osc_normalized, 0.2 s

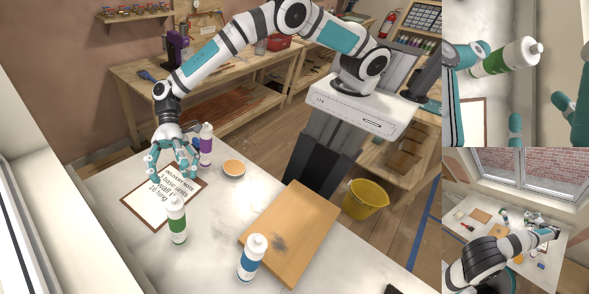R 745 -179 228, 47 69 -56, 83 -56 0, 94, tips 0 -55 147, 110 -35 132, 32 44 147, -33 44 147, -111 -36 131. Camera 957 178 708, -56 -49 -67, -71 71 7

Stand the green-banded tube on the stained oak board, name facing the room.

[0.013, 0.021, -0.016, 0.000, 0.000, 0.000, -0.18, 0.000, 0.014, 0.003, 0.000, 0.000, 0.000, -0.004, -0.009, 0.004, 0.002, -0.009, 0.002, 0.000, 0.000, 0.000]
